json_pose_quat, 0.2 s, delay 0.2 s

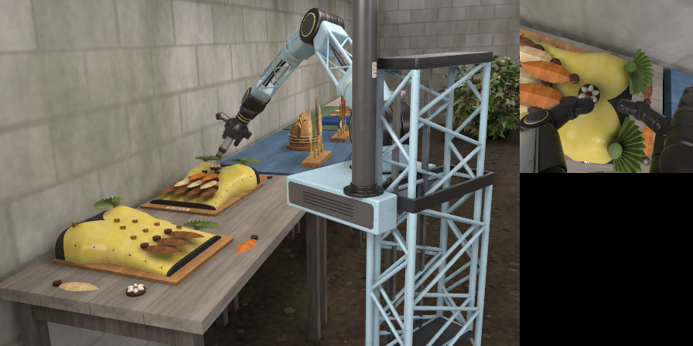R 985 -98 955, 53 27 -80, 63 -76 17, 36, tips 0 -31 158, 30 125 157, 0 28 160, -30 125 157. Base. Camera -791 1042 1399, 77 -58 -25, -61 -79 -4
{"arm": {"position": [0.985, -0.098, 0.955], "rotation": [0.030, -0.883, -0.349, -0.313], "gripper": 0.036, "thumb": [0.000, -0.031, 0.158], "index": [0.030, 0.125, 0.157], "middle": [0.000, 0.028, 0.160], "ring": [-0.030, 0.125, 0.157]}, "base": [0.000, 0.000, 0.000]}

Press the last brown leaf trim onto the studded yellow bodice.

{"arm": {"position": [1.052, -0.177, 0.956], "rotation": [0.016, -0.893, -0.319, -0.318], "gripper": 0.037, "thumb": [0.000, -0.032, 0.158], "index": [0.030, 0.125, 0.156], "middle": [0.000, 0.029, 0.160], "ring": [-0.030, 0.126, 0.156]}}
